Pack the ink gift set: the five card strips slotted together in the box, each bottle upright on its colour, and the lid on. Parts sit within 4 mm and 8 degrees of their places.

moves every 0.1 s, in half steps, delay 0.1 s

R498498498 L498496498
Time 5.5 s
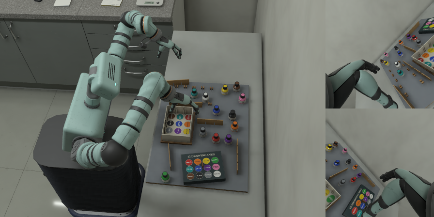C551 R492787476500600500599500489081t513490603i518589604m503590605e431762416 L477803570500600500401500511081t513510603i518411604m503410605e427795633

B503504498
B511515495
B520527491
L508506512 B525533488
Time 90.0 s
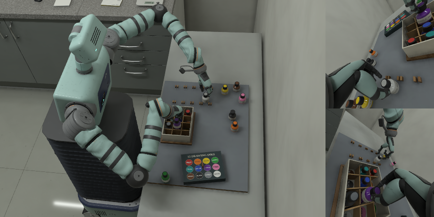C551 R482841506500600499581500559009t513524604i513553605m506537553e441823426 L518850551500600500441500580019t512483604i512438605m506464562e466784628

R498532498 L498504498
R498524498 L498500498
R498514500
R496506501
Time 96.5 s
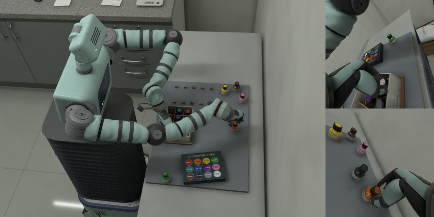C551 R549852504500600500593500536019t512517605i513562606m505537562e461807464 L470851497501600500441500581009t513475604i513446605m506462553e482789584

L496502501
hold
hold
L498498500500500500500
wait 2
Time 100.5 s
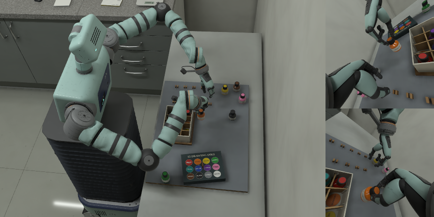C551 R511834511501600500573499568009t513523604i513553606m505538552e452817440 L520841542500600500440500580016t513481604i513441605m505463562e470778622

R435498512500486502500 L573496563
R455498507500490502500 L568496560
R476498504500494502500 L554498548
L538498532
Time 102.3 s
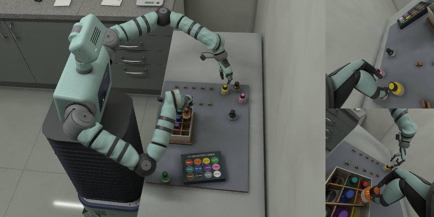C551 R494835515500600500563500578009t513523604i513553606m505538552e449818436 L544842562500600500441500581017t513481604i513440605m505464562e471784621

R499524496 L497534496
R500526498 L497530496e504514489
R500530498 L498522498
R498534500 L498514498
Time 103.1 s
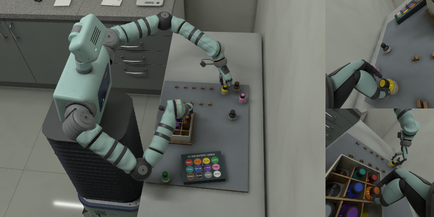C551 R495849514500600500563500578009t513523604i513553606m505538552e444827436 L544852561500600500441500581019t512483604i513439605m505464562e472789619

R498506498
R498502498
hold
hold
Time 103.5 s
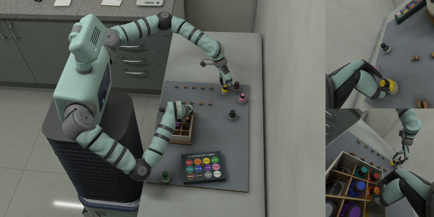C551 R495851514501600500563499578009t513523604i513553606m505538552e443828436 L544852561500600500441500581019t512483604i513439605m505464562e472789619

Rt502515496i502485495 Lt500497500i500502500
Rt501505499i501495499 Lt500494500i500504500
Rt500499500i500501500 Li500504500
Rt500499500i500501500 Lt500495500i500504500
Rt500498500i500502500 Lt500496500i500504500
Rt500497500i500502500 Lt500496500i500504500
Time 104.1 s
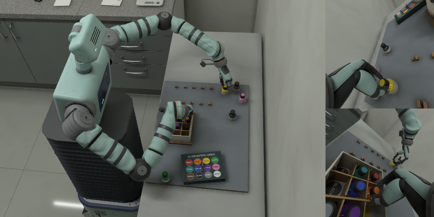C551 R495851514500600500563499578011t513523604i513554606m505538552e443828436 L544852561500600500441500581013t513478605i513442605m505464562e472789619

Rt500495500i500506500m500500501 Lt500500499i500501500
Rt500494500i500507499m500500502 Lt501493498i501507498m500500499
Rt500493500m500498506 Lt501486496i502514496m500500497
Ri499508500m500499507 Lt502481494i503518494
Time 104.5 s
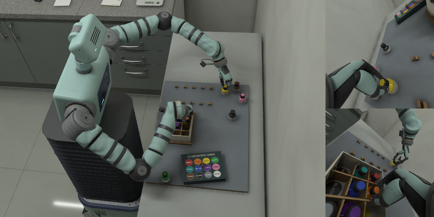C551 R495851514500600500563499578012t513522604i513555605m505538553e443828436 L544852561500600500441500581011t513477605i513443606m505464562e472789619

R498496500t499492501i499508501m500499506 Lm500500497
R498486500t499491501i499509501m500500502 Lt502482494i502518494m500500497
R497476496t499496501i499507501m500500503 L498492500
R491460483502502500500t500507500i500496500m500500502 L498482500m500500497
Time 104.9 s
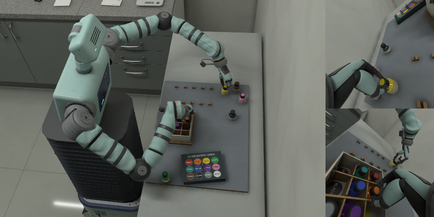C551 R495850514500600500563500578019t512516604i513559605m506536560e443828436 L544852561500600500441500581008t513475604i514445605m505464558e472789619

R482450462502504500500t502516497i502485497m500500499 L496470499
R473462435500506500500t502522495i503479495m500500497e478486449 L491450491500502500500
R465480419500508500500t500498501i500503501m500500501e460496438 L483432482500506500500m500500498
R461490409500510500500m500500502e446494430 L471432468500508500500
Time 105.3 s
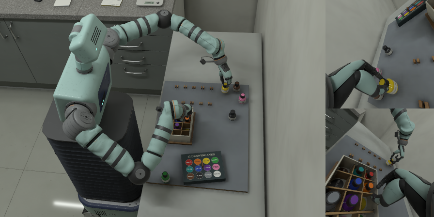C551 R492842506501600501565499576002t514528602i514549603m506536560e441824428 L543846561500600500441500581008t513475604i513445605m505464555e471786620

R460494405498510502500t499488503e438492429 L458440456500508500500
R460496405498510502500m500500501 L449456445500508500500m500499499
R461498407500510500500 L441470439500508500500
R461498407500508500500 L436480431500508500500
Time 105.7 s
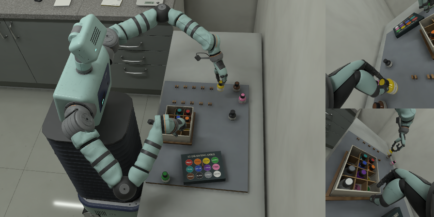C551 R485841488501600501570499571014t513521605i513558605m506536562e427822412 L537834553500600500446500584008t513475604i513445605m505464554e471779621

R462498405498508502500e416480447 L432490428500508500500
R462500405498510502500 L432494428500508500500
R461500407500510502500 L432496428498508502500
R461498409500510500500 L430498428498510502500e517488465
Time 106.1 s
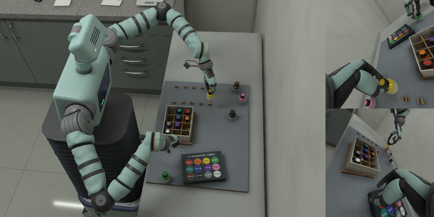C551 R476841465501600501576499565016t513520605i513559605m506536562e408818399 L521831536501600500451500587008t513475604i513445605m505463553e472775618

R463498411498510500500 L432498430500510500500
R470498428e435476484 L432496430500508500500
R478498451498504500500e457488495 L432496428500508500500
R488498476 L432498430500510500500
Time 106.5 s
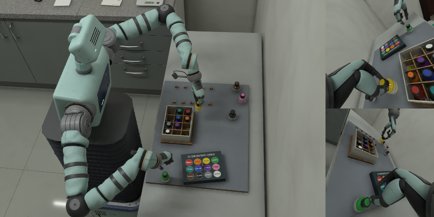C551 R468841446500600501579499561016t513520605i513559605m506536562e389811393 L506831519500600500457500590008t513475604i513445605m505463553e476772610

L437500433498510500500
L454510453498506500500
R498496502 L472516476500504500500
L487512492
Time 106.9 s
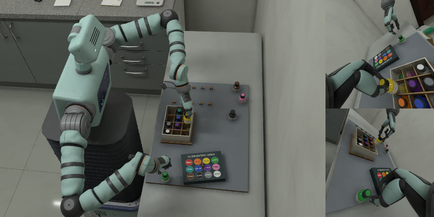C551 R467841442500600500580500560016t513520605i513559605m506536562e386810393 L494833505500600500463500593008t513475604i513445605m505463553e479772599

hold
L496496503498500500500
hold
hold
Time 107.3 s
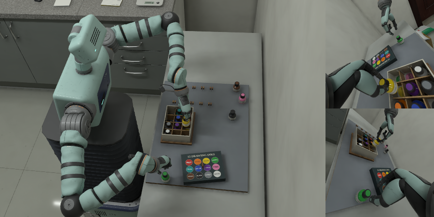C551 R467841442500600500580500560016t513520605i513559606m506536562e386810392 L492834504500600500464500593008t513475604i513445605m505463553e480773597

hold
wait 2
R499498504 L499498506
hold
R499496504 L499498504
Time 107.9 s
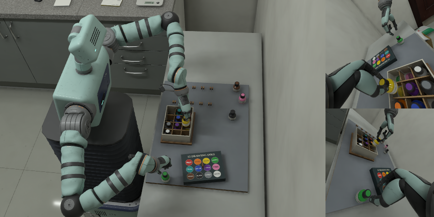C551 R467841442500600500580500560016t513520605i513559605m506536562e386810393 L492835504500600500464500593008t513475604i513445605m505463553e480773598

hold
hold
R499516504500502500500t500499500 L499508504
R501534508t500497500i500502500 L497520507498500500500
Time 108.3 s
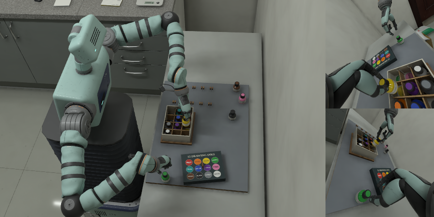C551 R467841443500600500580500560016t513520605i513559605m506536562e386810393 L492835504500600500464500593008t513475604i513445605m505463553e480773598

R501536506 L499524504
R500530502t500498500 L500524502
R498524502 L500530502
R496516503 L498536500
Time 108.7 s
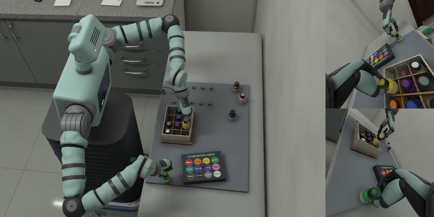C551 R467850443500600500581500559019t513517605i513561606m506536562e386815394 L492841505500600499464501593008t513475604i513445605m505463553e480777598

R496508503 L496536503t501482494m500499499
R498502502 L498532502
L498522502
L496514503
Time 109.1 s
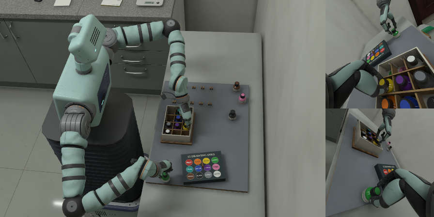C551 R467852443500600500581500559019t513517605i513561606m506536562e385817395 L492849505500600499464501593009t512475604i513445605m505462552e480784598

L496506503
L498502502
hold
hold
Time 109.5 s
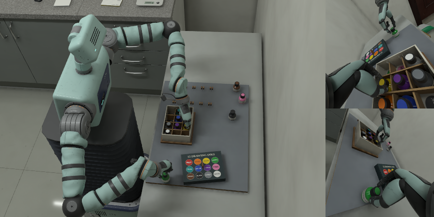C551 R467852443500600500581500559019t513517605i513561606m506536562e385817395 L492851505500600499464501593009t512475604i513445605m505462552e480785597

hold
Rt500506500i499495500 Lt501491497i502509497
Lt500499500i500500501
Rt500506500i500494500 Lt500501500i500499500
Rt500505500i500494500 Lt500501500i500498500
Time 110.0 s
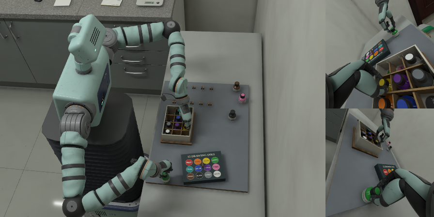C551 R467852443500600500581500559014t513521605i512558606m506536562e385817395 L492851505500600499464501593010t512476604i513445605m505462552e480785597

Rt500505500i501494500 Lt500502500i500498499
Rt501504499i501495499 Lt500503500i500498500
Rt501511496i502489496m500500498 Li500498500
Rt502518494i503482493m500500497 Li500499500m500501502
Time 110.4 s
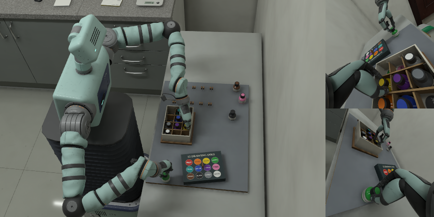C551 R467852443500600500581500559010t513523605i513555606m506536562e385817395 L492851505500600499464501593014t512478604i513442605m505462552e480786597

Rt502519493i503482493 L498492502t500502500m500501504
R498494502t502519493i503482493m500500497 L498482502
R498486502t501513496i501487496m500500497 L501464504t501501500m500501504
R498478502t500508498i500492498 L503444506m500500505
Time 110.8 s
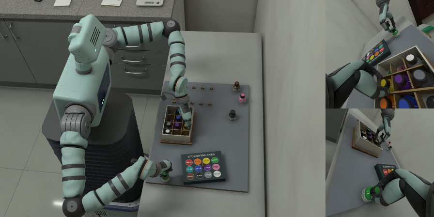C551 R467852443500600500581500559008t513524604i514554605m506536559e385817395 L492850505500600499464501593015t512480604i513441605m505463555e480784598

R499460506m500500497e513484494 L523448517500494500500
R504438514e527472490 L556474535500486500500m500500504
R513432528t501509498m500500497e545466491 L576492546500484500500m500500502
R520438547t501510498i501490497e562472496 L583498551500482500500m500500502
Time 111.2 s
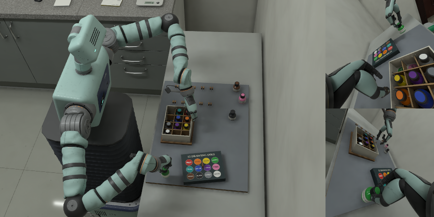C551 R468842445500600500581500559009t513523604i513554605m506536555e388812393 L501841510500600499458501591015t513480604i513441605m505463561e479778601

R528448562t501512497i502488496m500501498e578486506 L583496551500482498500
R534462575t501514496i502486496e592502518 L581496550500482498500
R536476583t502516495i503485495e598512531 L583496549500482500500
R538486587t502518494i503483494e600518541 L581498550500482500500
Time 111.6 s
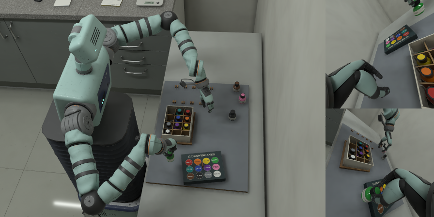C551 R475833460500600500581500559009t513524604i513554605m506537553e405809395 L520841521500600499446501584015t513480604i513441605m505463562e478778606

R541492591t502519494i503481493e599520551 L581498550502482498500
R541494593e594520558 L581498550502482498500
R541496593e587516565 L581496548500482498500
R539498591e580514570 L581496548500482498500
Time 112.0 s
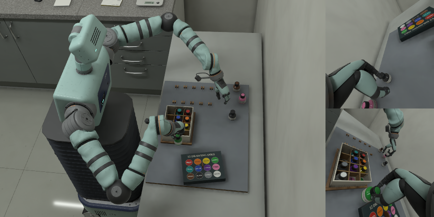C551 R484832480500600500581501559009t513524604i513554605m506537553e426812405 L539841532500600500435500576015t513480604i513441605m505463562e478781606

R532504576 L581496550502482498500
R520514549 L581496548502482500500
R508514523 L571496541500484500500
R501506508t502516495i503484494 L553496530500486498500
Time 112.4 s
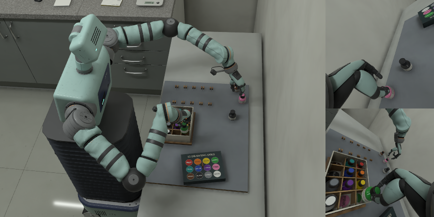C551 R491834494500600499581501559009t513524604i513554605m506537553e440814418 L557841543499600500425500566015t513480604i513441605m505463562e480785600

Rt501510497i502490497 L531496517
Rt501508498i502491498 L509496507502496498500
Ri501491498
hold
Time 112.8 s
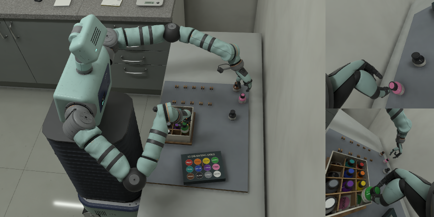C551 R491835494500600500581500559009t513524604i513554605m506537553e440815419 L564841547499600500422500562015t513480604i513441605m505463562e481787594

hold
hold
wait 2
R498496498 L496496499
R497496496 L493496497
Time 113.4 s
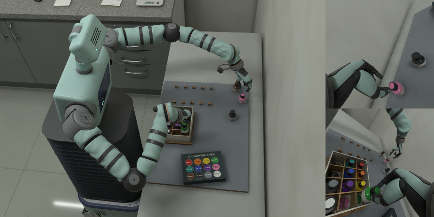C551 R491835494500600500581500559010t513524604i513554606m506537553e440816419 L564841546500600500422500562015t513480604i513441605m505463562e481787594

hold
hold
hold
R496510501 L496514499t500503500i500498500
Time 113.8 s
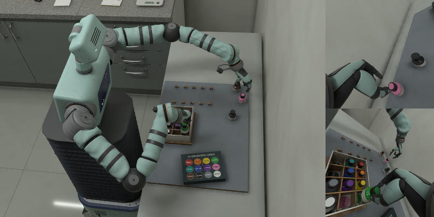C551 R491835494500600500581500559010t513524604i513554606m506537553e439815419 L563841546500600500422500562015t513480604i513441605m505463562e481787595

R496520499502500498500 L495532497
R497524496 L496536499i500498500
R499524496 L496532501
R500530498 L496522501
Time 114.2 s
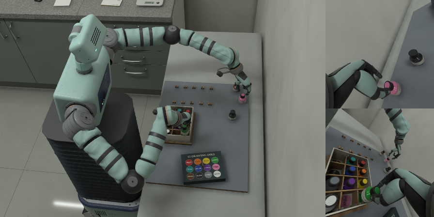C551 R491838494501600501581499559010t513524604i513554606m506537553e437819418 L563846546500600500422500562018t513482604i513439605m505463562e481791593

R498536500 L496514501
R496536503 L496508501
R496532501 L496502501
R498522498
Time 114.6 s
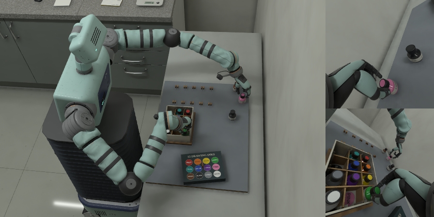C551 R491847494501600501581499559010t513524604i513554606m506537553e434824419 L563852546500600500422500562019t513483604i513439605m505463562e481793592

R500516498
R500508498t499510497i502488496
R497504496t498511497i502486495
Rt498513496i503484494 L496498499
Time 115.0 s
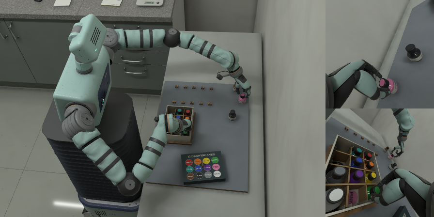C551 R491851494501600501581499559009t515524604i512555606m506537553e433826419 L563852546500600500422500562019t513483604i513439605m505463562e481794592

Rt498514496i503482494
Rt499516495i504481493
Rt499517494i504480492
R498498498
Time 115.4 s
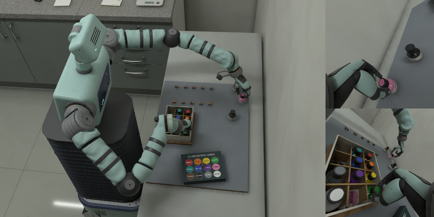C551 R491851494501600501581499559008t514525604i513554605m506537553e433826419 L563852546500600500422500562019t513483604i513439605m505463562e481794592

Ri501480492
R498496498
hold
hold
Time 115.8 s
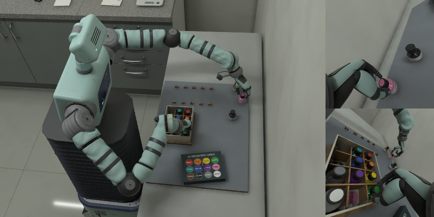C551 R491851494501600501581499559008t513525604i514554605m506537553e433826419 L563852546500600500422500562019t513483604i513439605m505463562e481794592

R498496498
hold
hold
Rt501516495i502481493 Lt500499500
Rt501508498i501491497 Lt500495500i500504500
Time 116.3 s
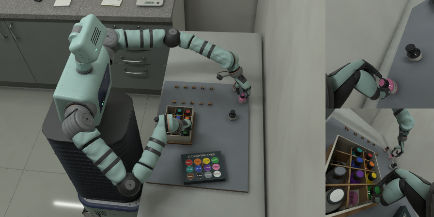C551 R491851494501600501581499559008t513525604i514554605m506537553e433826420 L563852546500600500422500562019t513483604i513439605m505463562e481794592

Rt500499500i501500500
R498498498i501501500 Li500504500
Rt500498500i501501500 Lt500496500i500504500
Rt499497500i500502500 Lt500496500i500504500
